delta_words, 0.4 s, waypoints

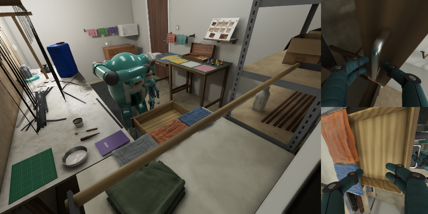R -68 570 1043, 26 93 -25, -53 35 77, 49, tips 0 -34 146, 12 33 147, -12 33 147. L -123 811 1175, 4 35 -93, 23 -91 -33, 29, tips 0 24 146, 12 -21 146, -12 -23 147. Base. Camera 1554, -3 54 84, 100 5 0

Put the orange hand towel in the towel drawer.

R right 1 tipaway 0 close 1t500500500i500500500m500499500 L left 2 away 4 tipaway 0 open 2t500501500i500497500m500499500 B500500500
